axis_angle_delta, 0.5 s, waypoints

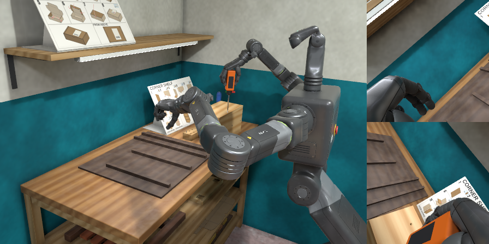R 458 -301 331, 4 0 -100, 86 51 3, 36, tips 14 21 124, 22 72 126, 4 73 125, -12 69 122, -28 68 109. L 495 271 272, 41 -11 -91, -88 23 -42, 38, tips 15 -20 124, 24 -73 125, 6 -73 125, -10 -40 66, -21 -39 60. Base. Camera -141 1244 689, 46 -82 -34, -86 -50 3

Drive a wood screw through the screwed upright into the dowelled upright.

right position: 0.0 -0.1 -1.2; rotation: -0.35 0.79 -0.50 0.7; gripper: 2.1; thumb: 0.4 2.6 -0.7; index: -0.1 -1.7 -0.4; middle: 0.0 -1.0 -0.3; ring: 0.0 -0.4 -0.1; little: 0.0 0.0 0.0
left position: 0.0 0.0 0.0; gripper: 3.8; thumb: 0.0 0.0 0.0; index: 0.0 0.0 0.0; ring: 0.0 0.0 0.1; little: 0.1 0.0 0.0
